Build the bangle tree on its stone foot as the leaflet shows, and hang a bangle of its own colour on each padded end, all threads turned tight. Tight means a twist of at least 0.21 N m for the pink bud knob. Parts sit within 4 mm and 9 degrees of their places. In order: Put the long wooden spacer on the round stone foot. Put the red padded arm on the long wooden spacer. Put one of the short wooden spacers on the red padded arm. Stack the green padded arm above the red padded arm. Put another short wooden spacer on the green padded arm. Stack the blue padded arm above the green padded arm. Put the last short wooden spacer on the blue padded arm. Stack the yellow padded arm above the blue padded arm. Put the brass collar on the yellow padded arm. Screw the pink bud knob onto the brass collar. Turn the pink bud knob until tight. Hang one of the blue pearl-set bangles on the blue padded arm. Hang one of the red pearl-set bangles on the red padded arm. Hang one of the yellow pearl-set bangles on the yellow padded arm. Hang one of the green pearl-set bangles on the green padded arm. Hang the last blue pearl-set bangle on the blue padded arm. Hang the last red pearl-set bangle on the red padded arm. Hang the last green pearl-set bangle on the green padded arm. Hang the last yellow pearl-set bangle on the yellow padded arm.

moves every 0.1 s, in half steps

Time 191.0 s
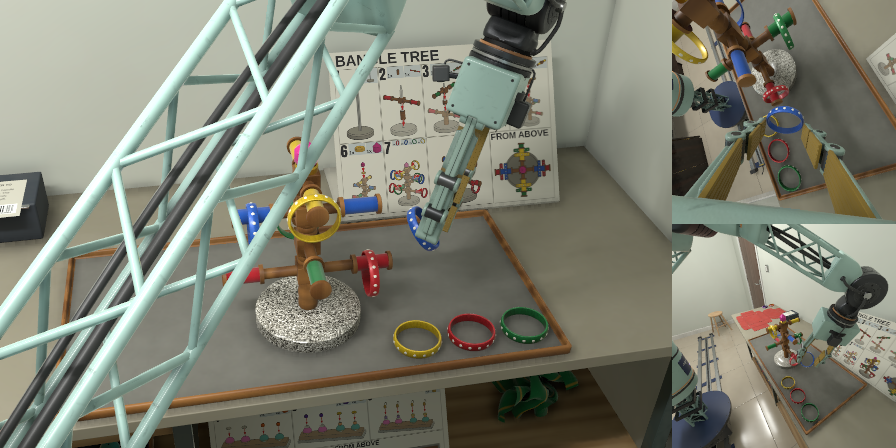C534 R541666501467591475532535588071e514537431

R488482496515482533500
R486484497516482532500
R486486497516482532500
R487484494516482532500
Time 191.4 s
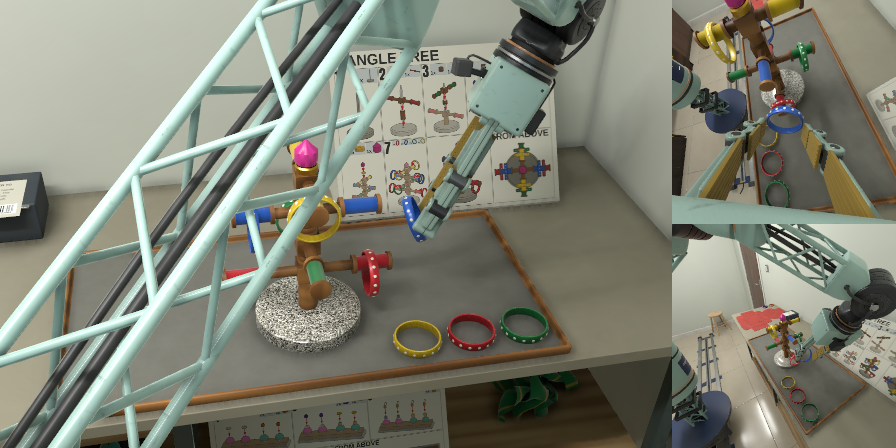C534 R538662500451585480512529595071e520539428

R487486494516484532500
R487486494518484532500
R488488496518484532500
R488490496518484532500
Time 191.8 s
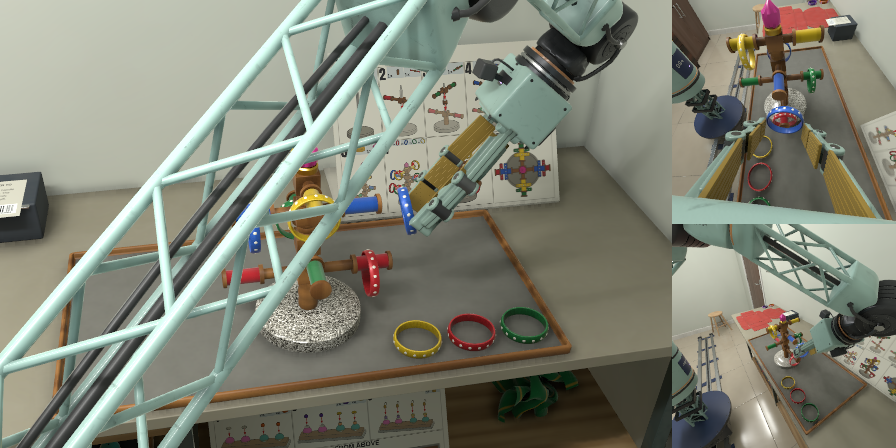C534 R535659499436575483494517598071e526544427

R487492494518486530500
R486490492517488528500
R487490494515490522500
R492492496510492515500
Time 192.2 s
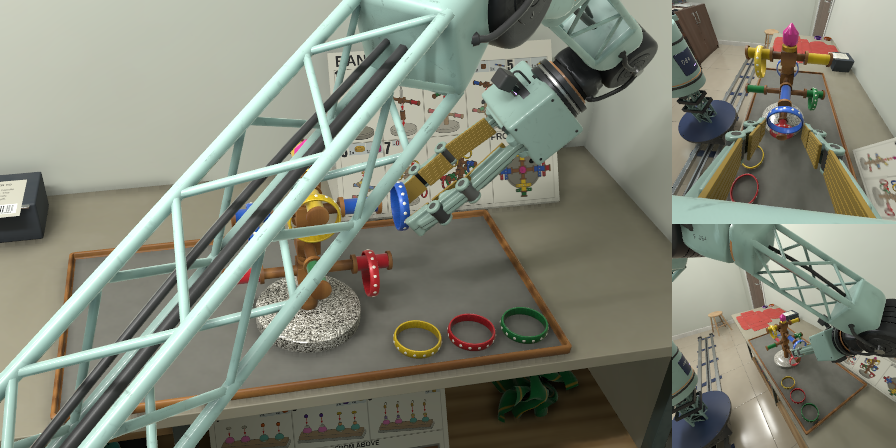C534 R533657498425565486484503599071e531549426

R492492496506496511500
R492492496503498507500
R494494496
hold
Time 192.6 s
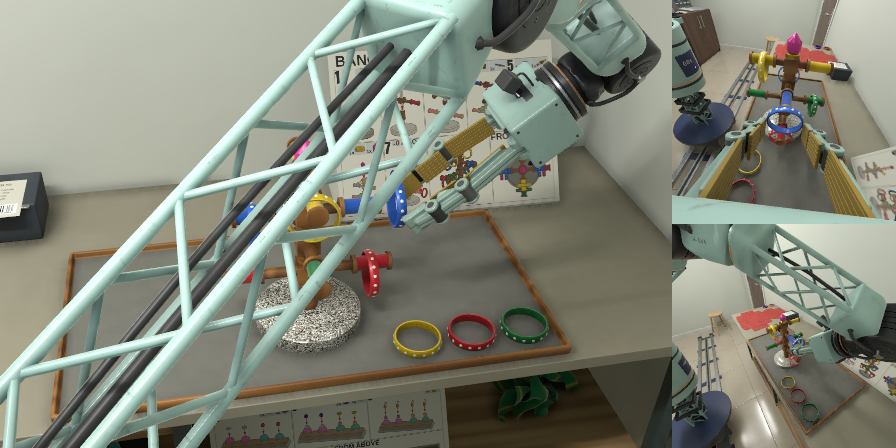C534 R531656497423562486482500598071e532550426

hold
hold
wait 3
R490500497
R479502495
